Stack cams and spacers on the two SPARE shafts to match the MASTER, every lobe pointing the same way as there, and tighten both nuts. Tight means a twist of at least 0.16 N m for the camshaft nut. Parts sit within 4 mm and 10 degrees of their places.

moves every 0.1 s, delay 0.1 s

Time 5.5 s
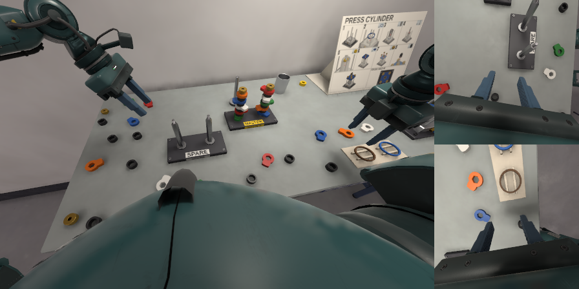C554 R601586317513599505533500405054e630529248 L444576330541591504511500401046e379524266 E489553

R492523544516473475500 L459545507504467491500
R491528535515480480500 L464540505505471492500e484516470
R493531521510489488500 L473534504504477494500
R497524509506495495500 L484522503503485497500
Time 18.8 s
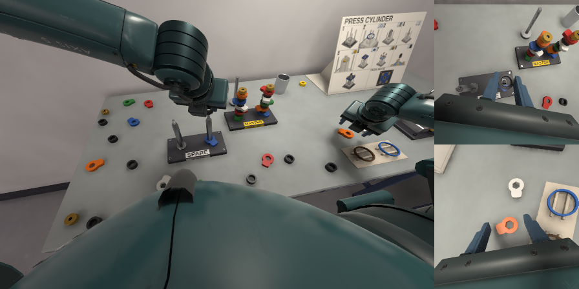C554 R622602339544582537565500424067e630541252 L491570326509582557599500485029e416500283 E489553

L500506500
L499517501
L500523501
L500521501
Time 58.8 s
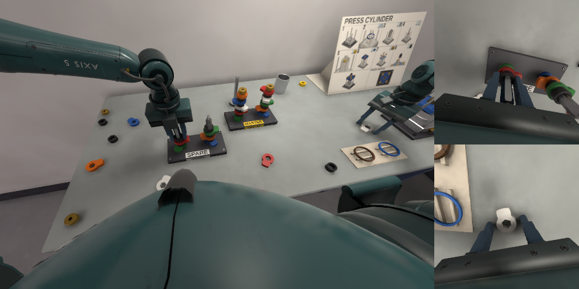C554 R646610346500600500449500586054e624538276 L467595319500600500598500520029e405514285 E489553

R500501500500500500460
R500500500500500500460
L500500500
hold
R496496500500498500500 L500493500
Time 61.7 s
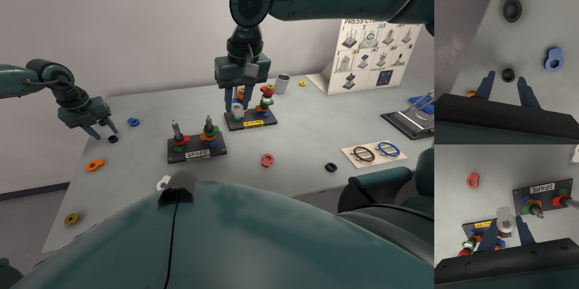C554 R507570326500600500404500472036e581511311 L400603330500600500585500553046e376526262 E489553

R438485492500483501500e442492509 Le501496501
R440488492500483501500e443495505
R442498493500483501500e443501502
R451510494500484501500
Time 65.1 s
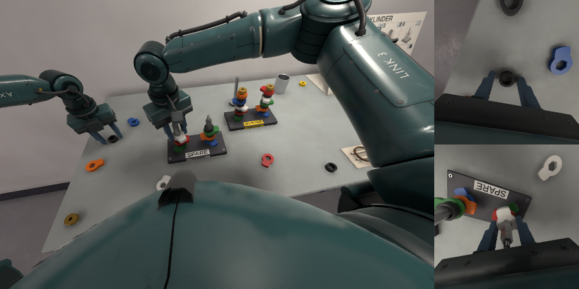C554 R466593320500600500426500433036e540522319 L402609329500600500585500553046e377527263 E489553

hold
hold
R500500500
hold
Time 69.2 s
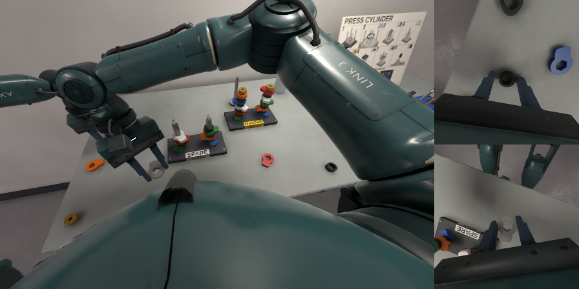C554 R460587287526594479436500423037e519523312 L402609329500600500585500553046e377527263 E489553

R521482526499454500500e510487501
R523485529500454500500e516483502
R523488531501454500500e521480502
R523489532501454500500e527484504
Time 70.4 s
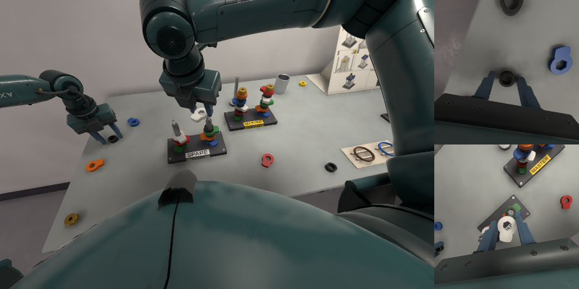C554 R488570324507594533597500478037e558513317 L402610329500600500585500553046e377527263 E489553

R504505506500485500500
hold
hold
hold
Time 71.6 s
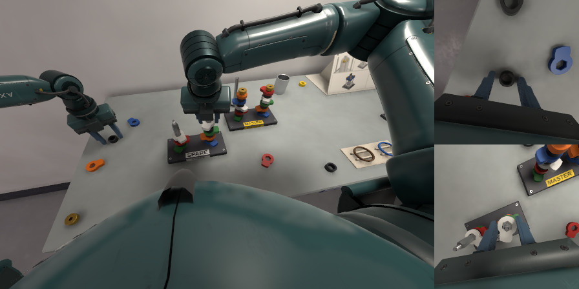C554 R490584327499594534600500503037e565522319 L402610329500600500585500553046e377527264 E489553

R500505501
hold
hold
R500500500
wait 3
R500500500500500500515 L500500500500500500460
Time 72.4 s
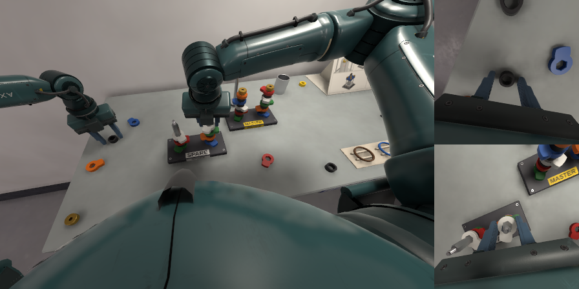C554 R490587327499594534600500503037e565523319 L402610329500600500585500553046e377527263 E489553

R500500500500500500512 L500500500500500500460
L500500500500500500460
L500500500500500500463
hold
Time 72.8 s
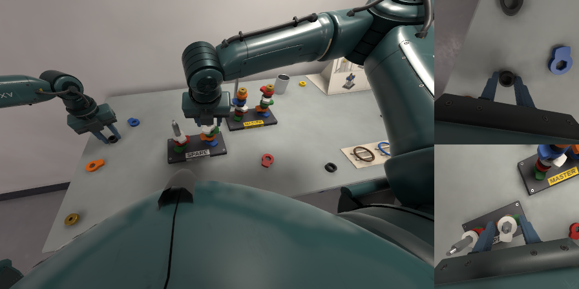C554 R490587327499594534600500503049e565523319 L402610329500600500585500553028e377527263 E489553

hold
R500494500500503500500 L501494500
R500479500500511500500 L504480499
R503463500500521500500 L513467498
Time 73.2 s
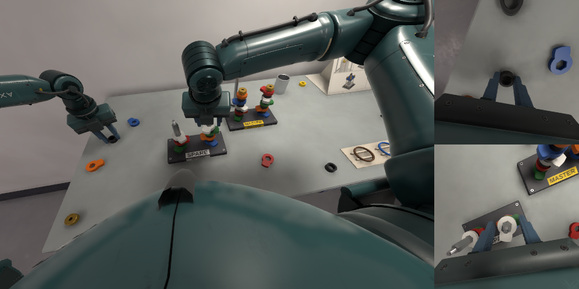C554 R490586327499594534600500501049e565523319 L402609329500600500585500553028e377527263 E489553

R508452497500531500500 L529462496
R518455495500538500500 L543463494
R533474491500541500500e509473488 L551468492
R546495487500543500500e523478487 L555472492e517479513
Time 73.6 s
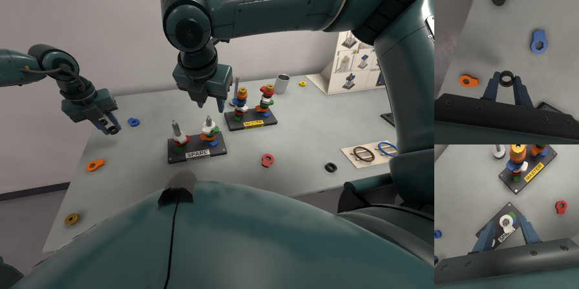C554 R494568326514594532592500460049e562514317 L413594328500600500585500552027e379520263 E489553

R553510485500542500500e532493490 L557474492e521479516
R555520484499540500500e537506492 L557474492500500499500e523480516
R555523484499539500500e541511491 L556475492
R555523484500539499500e543514488 L555475492
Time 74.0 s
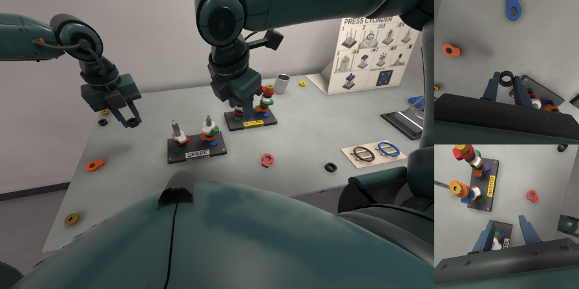C554 R516570320529594518551501414049e575509312 L437582324499600500585500553027e387511269 E489553

R555523484500538499500e545517484 L555476492
R554523483499538500500e548519478 L550481492
R552522483500538500500e548520473 L538490494
R552522484500539500500e549523466 L525498496
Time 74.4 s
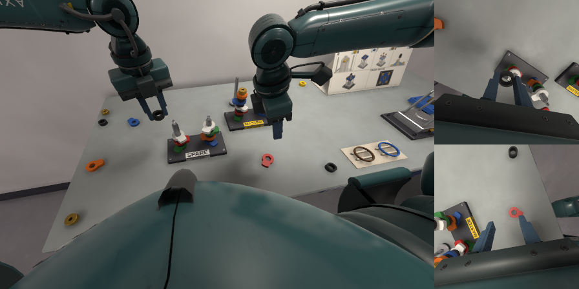C554 R540580314534594499495500400049e595517305 L460572320499600500585501553027e400504277 E489553

R552522484499539500500 L512501499
R552522484499538500500
R550522484500538500500
R550522485500538499500
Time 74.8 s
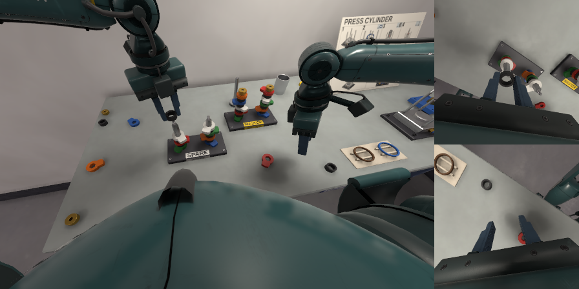C554 R563590307527594480441499419049e616528288 L466572319500600500585500553027e404503279 E489553

R550522486500537499500
R545521487500534500500
R534520490500528500500
R522516494500519499500
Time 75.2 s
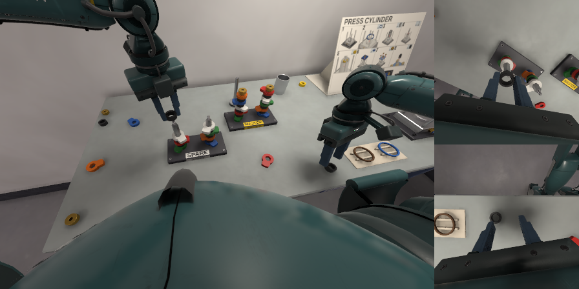C554 R584599300512594468407499463049e628541263 L466572319500600500585500553027e404503279 E489553

R510508498500509499500
R503502500 L500500500
hold
hold
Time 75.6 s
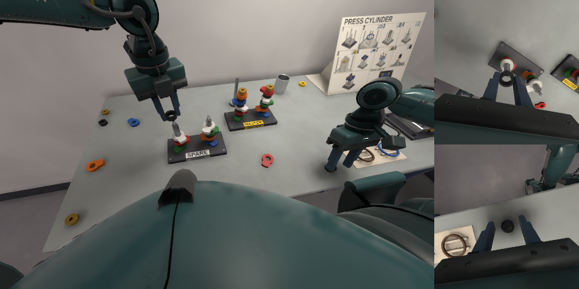C554 R590603299507594467402500480049e630544256 L466572319500600500585500553027e404503279 E489553

L501511500
L501522501
R500504502 L501525501
R500509504 L500522501
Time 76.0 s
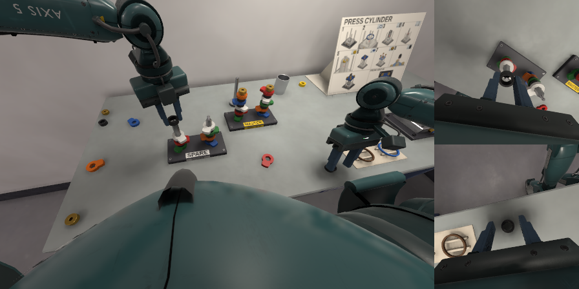C554 R590604299507594467402500480049e630544256 L467578320500600500585500553027e405505280 E489553

R501512503 L500523500
R501512502 L500524500
R500509501 L500520500
R499506500 L500513500
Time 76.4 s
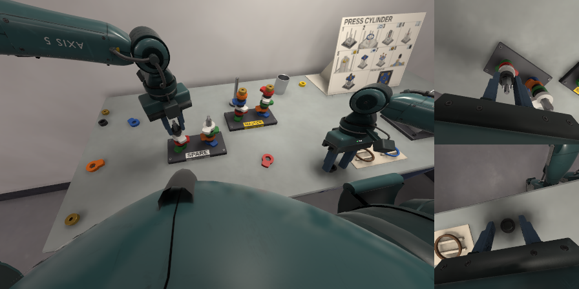C554 R590608300507594467402500480049e629543258 L467588320500600500585500553027e405509283 E489553

L500506500
L500502500
hold
hold
R500500501500500500460 L500501500500500499518
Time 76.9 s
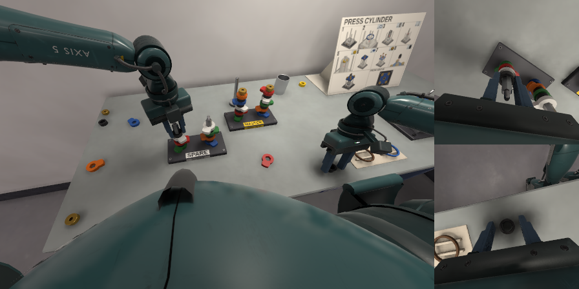C554 R590609300507594467402500480049e629543258 L467590320500600500585500553027e405511284 E489553

R500500501500500500460
R500500500500500500460 L500500500500500500500
hold
R500500500500500500460
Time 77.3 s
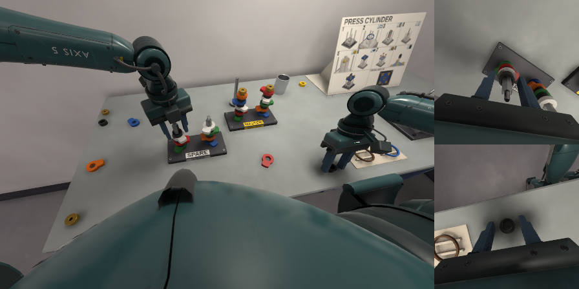C554 R590609300507594467402500480046e629543258 L467590319500600500585500553045e405511284 E489553

R500500500500500500463
hold
hold
R495493501 L495499507
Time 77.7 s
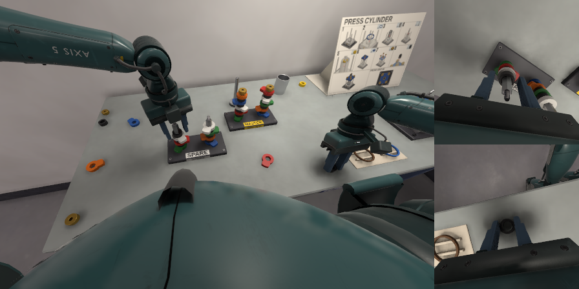C554 R590609300507594467402500480029e629543258 L467590319500600500585500553045e405511284 E489553

R486481503 L486496520
R472473507 L475497534500499500500
R457473511 L467503545500498500500
R446476514 L462509550500498500508
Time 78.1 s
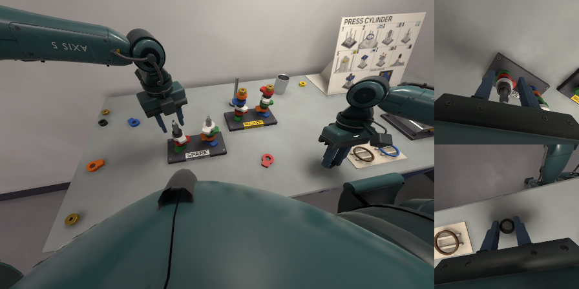C554 R583603302507594467402500480029e628541263 L461589328500600500585500553045e403513284 E489553

R442478515e476474554 L459512550
R442479514e469472553 L454513544500499501500
R442478514e463472550 L447514536500498501500
R441479515 L443515522
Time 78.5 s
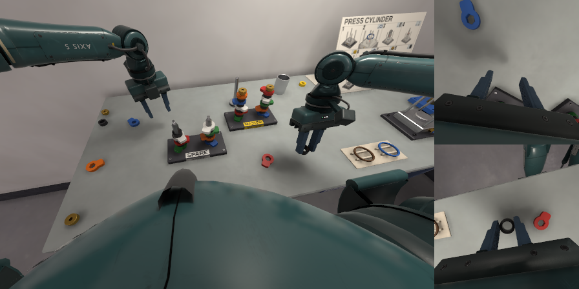C554 R559592307508594467402501479029e618531285 L444593348500600499584500555053e404521287 E489553

R441479515 L440516505501498500500
R441478514 L445517494
R441478515 L458517491
R442479515e448483528 L475512494500499501500
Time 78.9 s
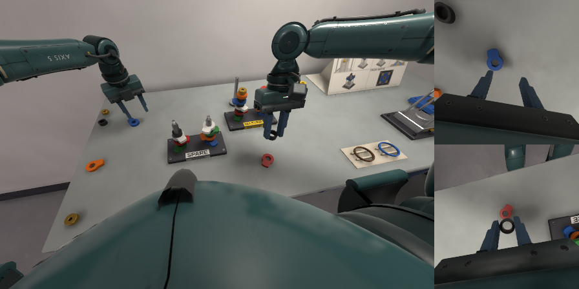C554 R534583314507594467402500480029e600521304 L419600353501600500582500557053e396527283 E489553

R442479515e445483523 L490506497
R442479515500500500500
R443480515
R450487513
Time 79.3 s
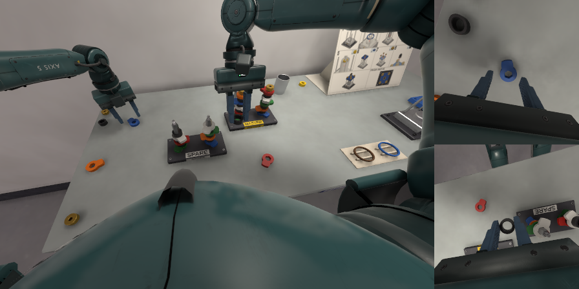C554 R509574320508594467402501480029e576514314 L413604351500600500582500558053e393529281 E489553

R461497510
R477503506
R491503503
hold
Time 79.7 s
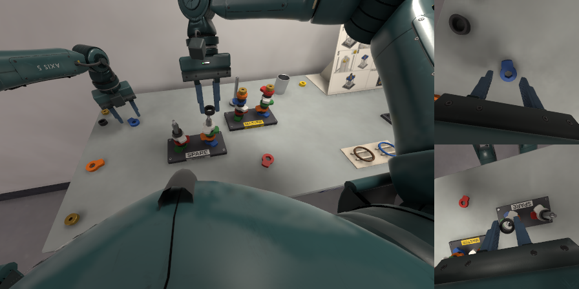C554 R491571324508594466402501480029e559514318 L413603351500600500582500558053e393529281 E489553

L500500500
hold
hold
R501512501e501503501 L502506500
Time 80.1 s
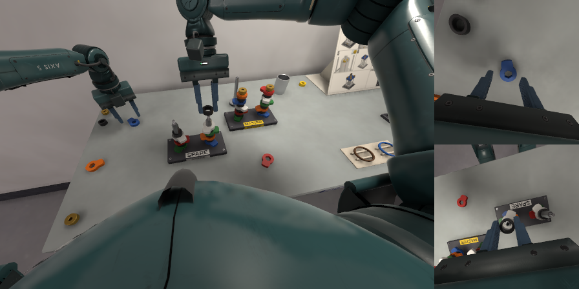C554 R491572324507594467402500480029e558515318 L413603351500600500582500558053e393529281 E489553

R501523502e500509503 L503511501
R501525502e500510503 L503514501
R501521501e500507502 L502513501
R500515500 L501510500
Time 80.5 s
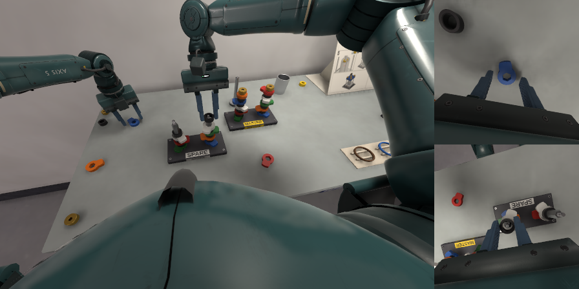C554 R491580324507594466402500480029e558517318 L414608351500600500582500558053e393531282 E489553

R500512501 L500506500500499500500
R501507502 L500503500
R501502501
hold
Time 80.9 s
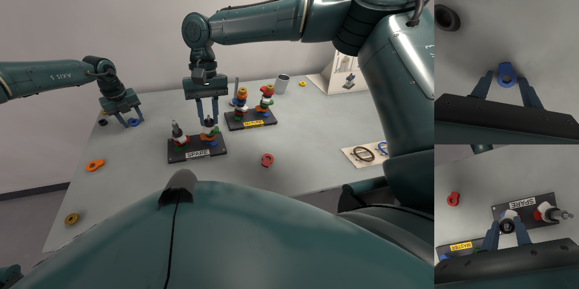C554 R491584324507594467402500480029e558519319 L414610351500600500581500559053e394532283 E489553

hold
R501501501500500500517 L500500500500500500460
L500500500500500500460
L500500501500500500460
L500500500500500500460
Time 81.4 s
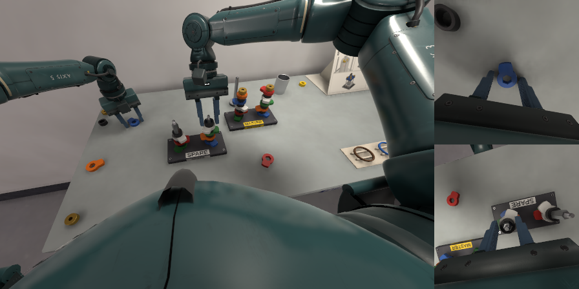C554 R491584324507594467402500480038e558519319 L414610351500600500581500559045e394532282 E489553

L500500500500500500463
hold
R501491500499497500500 L502492500500498500500e501492499
R504475499497492500500 L505477499500494500500
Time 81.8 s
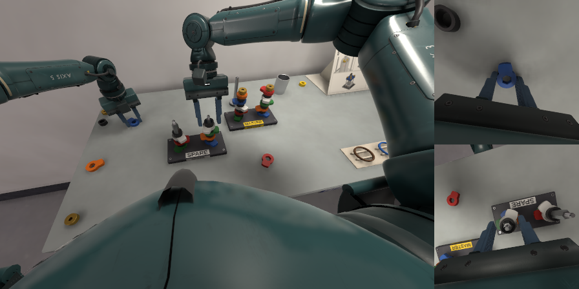C554 R491584324507594467402500480046e558519319 L414610351500600500581500559036e394532282 E489553

R516474494496485499521 L514464498500490500500
R535489487494477497500 L528459495500486500500
R548509483493475496500e526504498 L542461492500484500500
R552524482493477496500e530510498 L549465489500483499500
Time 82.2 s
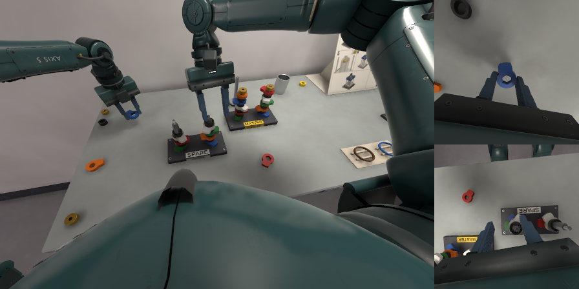C554 R499576322517592464409500459056e562517318 L420597350500600500572500570036e395524282 E489553

R552531481494478496500e530513497 L550470483500482499500
R551533482495479496500e528514496 L548473476499482499500
R550532482496479495500e527513495 L546474471499483499500
R549532482496480495500e523515495 L544475466500483499500
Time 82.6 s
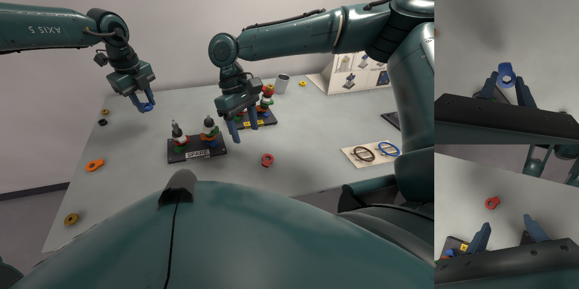C554 R521588314534587464428500431067e575522317 L441584343500600500551500586036e400513281 E489553

R542530485496482495500e518513496 L542477463500483500500
R531525489497486496500 L540479461499483500500
R519517493499491497500 L533486466499485499500
R508508497 L525495474499487499500
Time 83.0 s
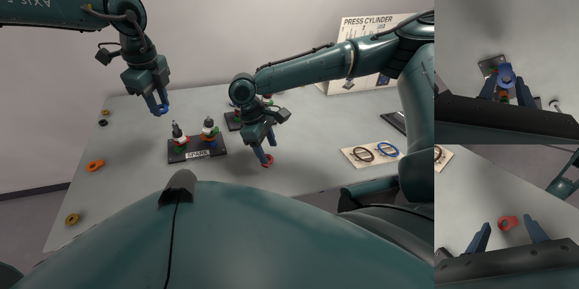C554 R539601308548583471449500414067e583528315 L459574327499600501528500596036e404503279 E489553

L516501484499491499500
hold
L501501498
hold
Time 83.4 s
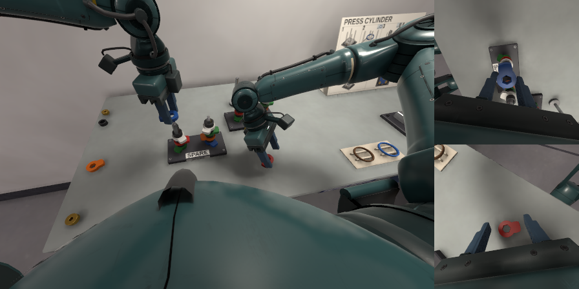C554 R542603307550582472451500413067e584529315 L466573319500600500515500599036e407499278 E489553

L500500500
L500505501
L501516500
R499503501 L501522500
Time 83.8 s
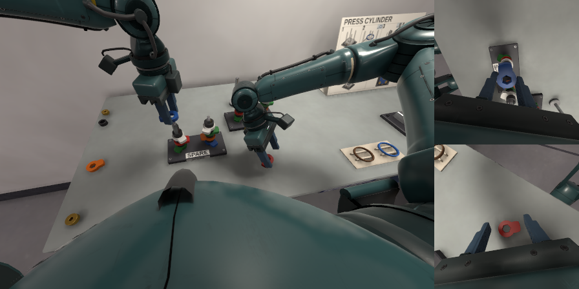C554 R541603307550582472451500413067e584529315 L466574319500600500515500599036e406499278 E489553

R498509501 L500520500
R498513501 L500518500
R499514500 L500518500e504504504
R499512500 L500516500
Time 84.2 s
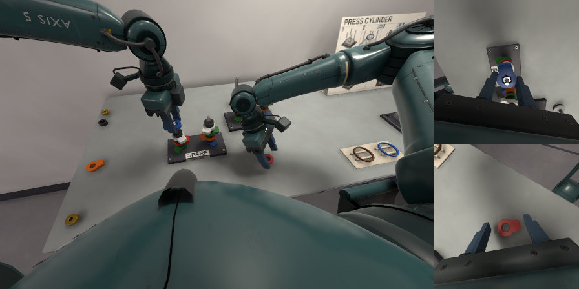C554 R541606307550582472451500413067e582531316 L467582319500600500515500599036e407503280 E489553

R500508500 L500512500
R500504500 L500507500
L500503500
hold
